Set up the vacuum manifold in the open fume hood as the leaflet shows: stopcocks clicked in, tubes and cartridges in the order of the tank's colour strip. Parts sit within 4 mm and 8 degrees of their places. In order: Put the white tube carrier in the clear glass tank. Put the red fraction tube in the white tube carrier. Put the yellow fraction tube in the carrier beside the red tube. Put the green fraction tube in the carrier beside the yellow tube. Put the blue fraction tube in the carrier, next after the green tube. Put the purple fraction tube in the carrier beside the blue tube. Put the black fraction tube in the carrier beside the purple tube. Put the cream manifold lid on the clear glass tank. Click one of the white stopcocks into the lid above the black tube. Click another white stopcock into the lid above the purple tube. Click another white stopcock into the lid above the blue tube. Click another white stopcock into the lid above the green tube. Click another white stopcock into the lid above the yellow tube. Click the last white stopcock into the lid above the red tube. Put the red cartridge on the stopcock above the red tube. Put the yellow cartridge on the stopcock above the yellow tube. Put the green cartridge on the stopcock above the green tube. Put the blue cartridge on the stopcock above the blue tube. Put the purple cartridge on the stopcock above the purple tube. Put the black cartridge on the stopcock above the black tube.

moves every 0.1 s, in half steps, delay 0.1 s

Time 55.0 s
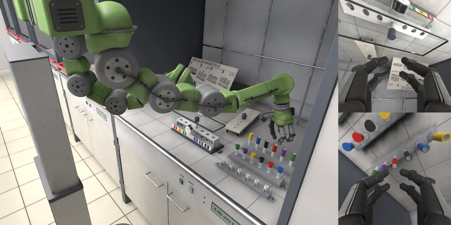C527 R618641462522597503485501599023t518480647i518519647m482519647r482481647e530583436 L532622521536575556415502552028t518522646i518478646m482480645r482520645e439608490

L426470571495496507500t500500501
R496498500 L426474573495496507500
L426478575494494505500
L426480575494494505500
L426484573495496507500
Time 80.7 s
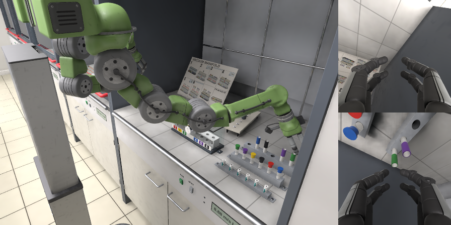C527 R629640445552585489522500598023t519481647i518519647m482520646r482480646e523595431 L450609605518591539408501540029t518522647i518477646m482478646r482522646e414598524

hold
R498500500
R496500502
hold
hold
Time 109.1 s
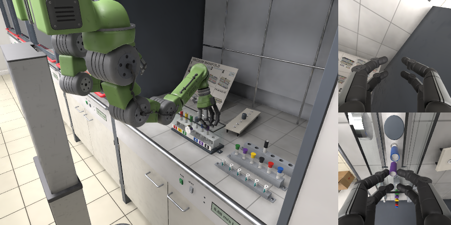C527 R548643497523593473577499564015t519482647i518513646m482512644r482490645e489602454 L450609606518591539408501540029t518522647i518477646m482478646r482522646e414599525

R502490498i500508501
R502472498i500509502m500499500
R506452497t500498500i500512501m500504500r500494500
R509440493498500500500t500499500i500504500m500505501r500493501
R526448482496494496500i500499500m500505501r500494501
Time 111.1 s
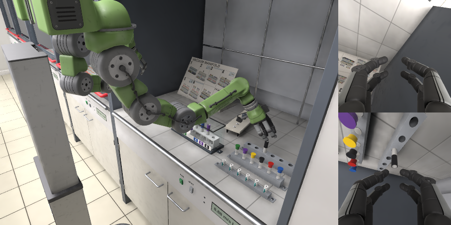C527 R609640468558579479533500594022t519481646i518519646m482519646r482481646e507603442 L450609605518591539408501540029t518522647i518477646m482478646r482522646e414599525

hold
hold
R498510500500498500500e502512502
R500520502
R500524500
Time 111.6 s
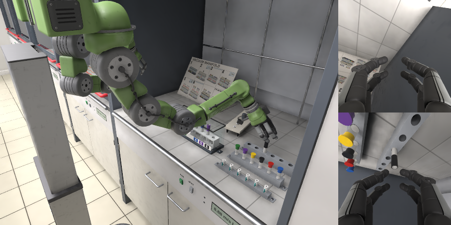C527 R609642468559578481531500595022t519481646i518519646m482519646r482481646e506605441 L450609605517591539408501540029t518522647i518477646m482478646r482522646e414599525

R500518500500500498500t500502500i500498500m500498500r500502500
R498514498t500504500i500496500m500496500r500504500
Rt500504500i500496500r500504500
Rt500504500i500496500m500496500r500505500
R498498498t500504500i500496500m500496500r500505500
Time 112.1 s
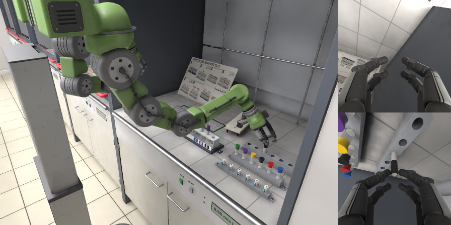C527 R610646469560578480531500595015t519485646i518516646m482516646r482484646e506606441 L450609605518591539408501540029t518522647i518477646m482478646r482522646e415600526

Rt500504500i500496500m500496500r500505500
Rt500499500i500501500m500496500r500504500
Rt500503499i500495498m500497499r500503499
Rt500506498i500490496m500493497r500507497
Rt500507497i500489496m500493496r500507496
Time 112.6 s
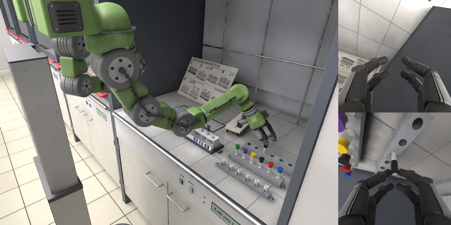C527 R609646469560578480531500595012t519486647i518515646m482510646r482491646e506606441 L450609605518591539408501540029t518522647i518477646m482478646r482522646e415600526

Rt500508497i500489496m500494497r500506497
R498496498
R498478498m500496499
R498458498
R498438498
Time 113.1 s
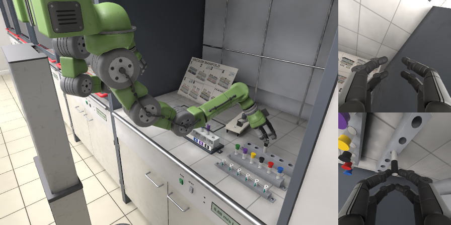C527 R609643469560577481531499595011t519487646i518514646m482507644r482494644e506606441 L450609605518591539408501540029t518522647i518477646m482478646r482522646e415600526

R498422498
R498406498
R492400501
R473406508500504500500
R449420519498508500500
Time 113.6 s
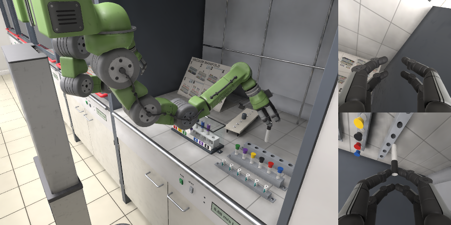C527 R608620469560577481531499595011t519487646i518514646m482507644r482494644e509600443 L450609605517591539408501540029t518522647i518477646m482478646r482522646e415600526

R424450529498512502500
R409476536500514502500
R401492539500516500500
R401498539498516500500
R401502539498516502500
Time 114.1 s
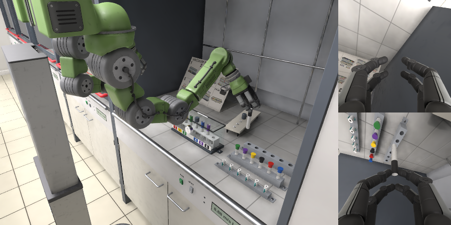C527 R586610478558577474542499591010t519487646i518514646m482507644r482494644e501599448 L450609605517591539408501540029t518522647i518477646m482478646r482522646e415600526

R401502539500516502500
R401502537500516502500
R405506535498518502500
R420526529498524502500
R442546521500530502500
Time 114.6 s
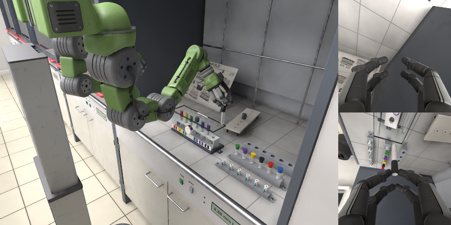C527 R560611489553577466555499584010t519487646i518514646m482507644r482494644e488598453 L450609606517591539408501540029t518522647i518477646m482478646r482522646e415600526

R469562511500532502500
R488566501500532500500
R498556496500526500500
R500538496500518502500
R498518496
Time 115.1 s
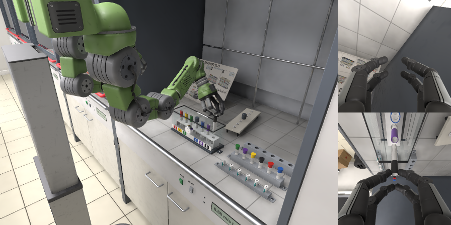C527 R554627491542577452575500566010t519487646i518514646m482507644r482494644e487599458 L450609606517591539408501540029t518522647i518477646m482478646r482522646e415600526

R498504496502502500500
hold
hold
hold
hold
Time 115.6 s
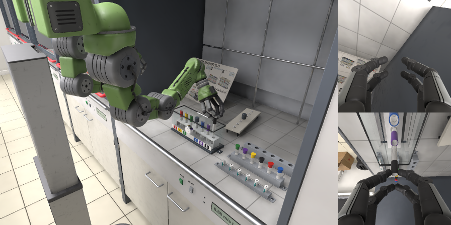C527 R553629491540578452577500564010t519487646i518514646m482507644r482494644e488599458 L450609606518591539408501540029t518522647i518477646m482478646r482522646e415600526

hold
R502498496
hold
hold
hold
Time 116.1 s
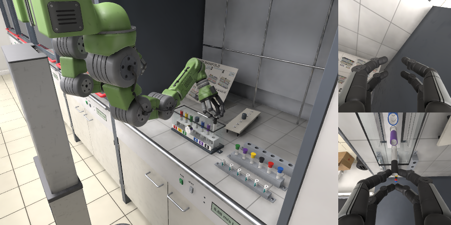C527 R554628491540578452577500564010t519487646i518514646m482507644r482494644e488599458 L450609606518591539408501540029t518522647i518477646m482478646r482522646e415600526

R498508496
R498514496
R498516496
R498518498e498506500
R498522498e498506500
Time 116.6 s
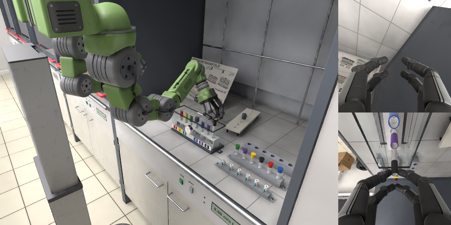C527 R554632491540578452577500564010t519487646i518514646m482507644r482494644e488601458 L450609606518591539408501540029t518522647i518477646m482478646r482522646e415600526

R500524496e500508496
R500528496e500512496
R500530496e500516498 Le502498504
R498530496
R500524496
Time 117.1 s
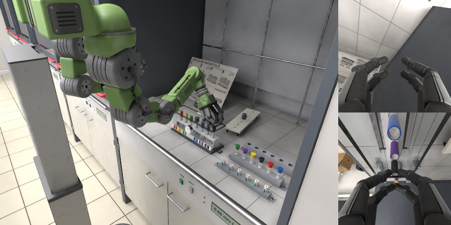C527 R554640491540578452577500564010t519487646i518514646m482507644r482494644e487604457 L450609606518591539408501540029t518522647i518477646m482478646r482522646e415600526

R500514498
hold
Ri500492497
hold
Rt500507498i500494498m500497499r500503499
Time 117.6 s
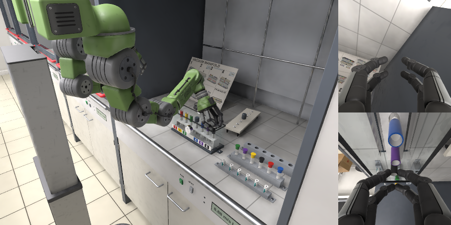C527 R553642491541578452577499564010t519486647i518512646m482507644r482494644e487606457 L450609605518591539408501540029t518522647i518477646m482478646r482522646e415600526

Rt500502499i500498499m500499499r500501499
Rt500500499i500501500m500501500r500499500
Rt500499499i500502500r500499500
Rt500499499i500503500m500502500r500498500
Rt500499500i500505500m500503500r500498500
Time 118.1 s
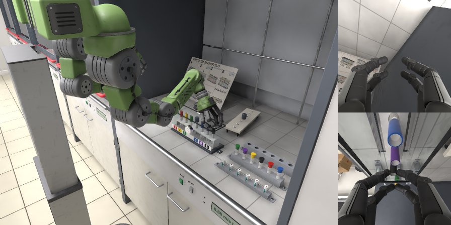C527 R553642491541578452577499564013t519483647i518512646m482508644r482492644e487606457 L450609605518591539408501540029t518522647i518477646m482478646r482522646e415600526

Rr500498500
Ri500507501
Ri500508502
Ri500508502
R500498498i500509502
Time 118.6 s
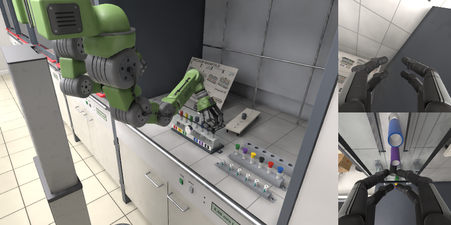C527 R553642491541578452577499564013t519482647i518512645m482511644r482490644e487606457 L450609605518591539408501540029t518522647i518477646m482478646r482522646e415600526

R502480498i500510502
R502460498i500510502
R501442490500500500500t500501500
R502434474502496502500i500498500m500503501r500496501
R505444441504492504500i500495500m500504502r500495502
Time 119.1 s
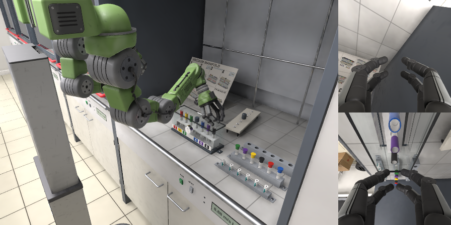C527 R554633490541578453576499565022t519483647i518521647m482511644r482490644e487603457 L450609606517591539408501540029t518522647i518477646m482478646r482522646e415600526

R508460411505488506500m500505502r500495502
R511468397505484508500r500496501e481498423 Le502502502
R513470396505484508500
R515474398505482506500
R517478398505480506500
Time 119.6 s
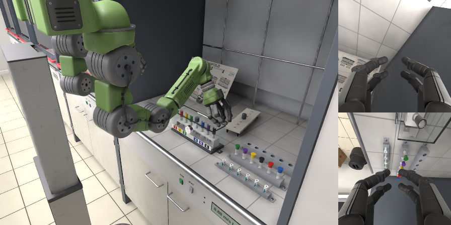C527 R556623466542583463566499575017t519483647i518516647m482516646r482484646e483602440 L450609605518591539408501540029t518522647i518477646m482478646r482522646e415600526

R517478398503478506500
R517482398503476506500
R519484398503476506500
R521486396503474506500
R517486396503474508500
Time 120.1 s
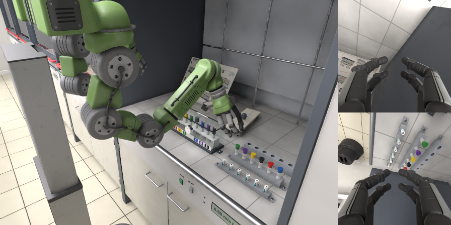C527 R561618439544587477547499588017t519483647i518516647m482516646r482484646e478606424 L450609605518591539408501540029t518522647i518477646m482478646r482522646e415600526

R511484397501474510500
R507482399501474510500
R501480400503476510500
R495480402503478512500
R494480410501480512500
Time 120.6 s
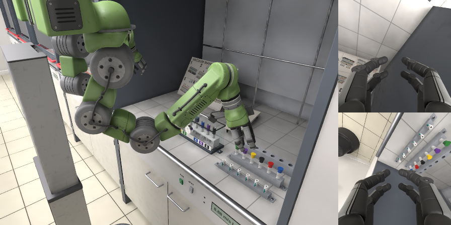C527 R563613412540591491524499597017t519483647i518516647m482516646r482484646e478605415 L450609605518591539408501540029t518522647i518477646m482478646r482522646e415600526

R494484430501484510500
R494488450501490508500
R496494474
hold
R498498500
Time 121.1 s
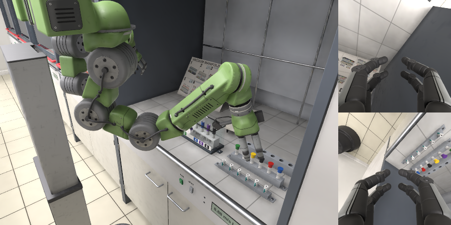C527 R562611398534594496514499599017t519483647i518516647m482516646r482484646e480598410 L450609605518591539408501540029t518522647i518477646m482478646r482522646e415600526

hold
B501500499
B502500492
B503501479
B505501464
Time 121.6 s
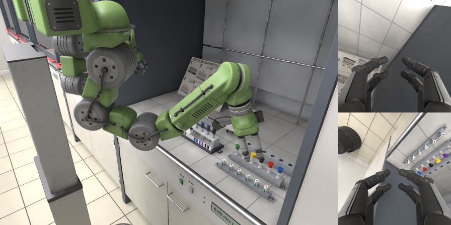C527 R561610396534594495516500599017t519483647i518516647m482516646r482484646e480598410 L453609605518591538409501542029t518522647i518477646m482478646r482522646e416600526

B507501450
B509501440
B510502433
B510502430
B510502431
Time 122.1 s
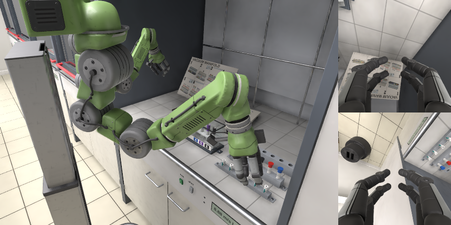C527 R552610369532594488537500593017t519483647i518516647m482516646r482484646e476598400 L491609596526591534420501560029t518522647i518477646m482478646r482522646e435600527

B510502435
B509501442
B507501452
B505501466
B502501481
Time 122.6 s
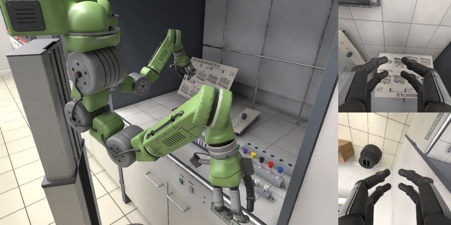C527 R537610344529594481556500583017t519483647i518516647m482516646r482484646e468598390 L526609579532591527435500576029t518522647i518477646m482478646r482522646e458600523

hold
hold
hold
hold
hold
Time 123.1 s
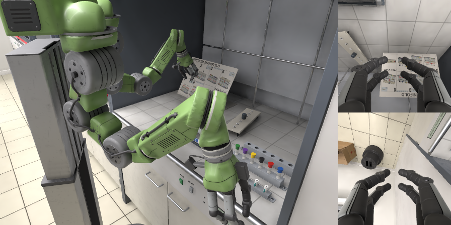C527 R534610342528594480558500582017t519483647i518516647m482516646r482484646e467598389 L528609577533590527436501577029t518522647i518477646m482478646r482522646e461600522

hold
hold
hold
hold
L514504495502502498500t500505499i500496500m500495500r500505500
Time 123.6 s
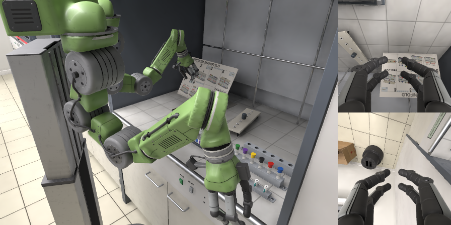C527 R535610342528594480558500582017t519483647i518516647m482516646r482484646e467598389 L529609577533591527436501577029t518522647i518477646m482478646r482522646e461600522

L535512487
L556522479504504496500t500504500
L574528475505508493500
L584530472505508491500
L586530470507508491500
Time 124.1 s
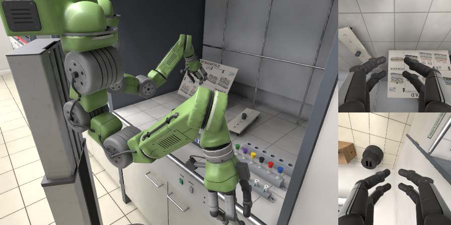C527 R535610342528594480558500582017t519483647i518516647m482516646r482484646e467598389 L543614572537589528440500580038t518527647i518473646m482473646r482527646e466603521

L586530470507508489500
L586532470505508490500
L584532470505508490500
L586532470507510489500
L586530470507510489500
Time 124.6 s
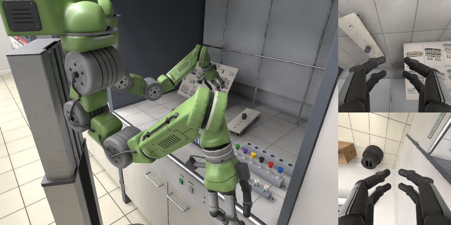C527 R535610342528594480558500582017t519483647i518516647m482516646r482484646e467598389 L568623564546584529446500584038t518527647i518473646m482473646r482527646e475605518

L586530470505508490500
L586532472505508490500
L586532472505508490500
L586532470505508490500
L584532470505508490500
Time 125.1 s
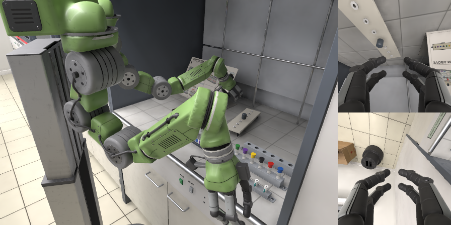C527 R535610342528594480558500582017t519483647i518516647m482516646r482484646e467598389 L592632556554579530452500588038t518527647i518473646m482473646r482527646e486603516

L574540473505508490500
L560546478503508490500
L535546487
L510538497502502496500
L498522500
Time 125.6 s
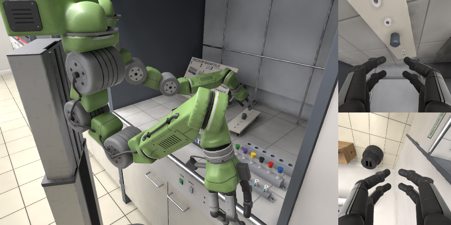C527 R535611342528594480558500582017t519483647i518516647m482516646r482484646e467598389 L609643551560574529457500590038t518527647i518473646m482473646r482527646e495597514

hold
hold
hold
L496514500
L496530498
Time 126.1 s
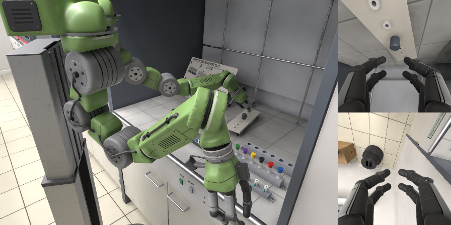C527 R535610342528594480558500582017t519483647i518516647m482516646r482484646e467598389 L609645551561574529457500590038t518527647i518473646m482473646r482527646e495598514

L494538499
L494536499500500500500
L494534499
L496526498
hold
